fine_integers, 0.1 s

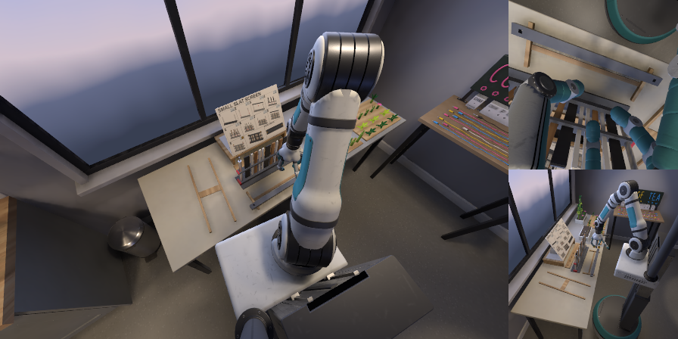R 423 -207 254, 0 0 -100, 41 91 0, 44, tips 0 -30 147, 113 -37 129, 18 24 147, -18 24 146, -109 -35 133. Base. Camera 6 157 1015, 50 -22 -83, -41 -91 0
42285,-20689,25445,6533,30714,23,4423,0,-3049,14667,11271,-3701,12892,1773,2407,14657,-1779,2410,14633,-10913,-3537,13261,0,0,0

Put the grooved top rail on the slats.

42225,-20832,22665,8794,30154,17,4439,0,-3059,14666,11208,-3624,12957,1788,2411,14653,-1793,2415,14628,-11275,-3642,12895,16,7,0
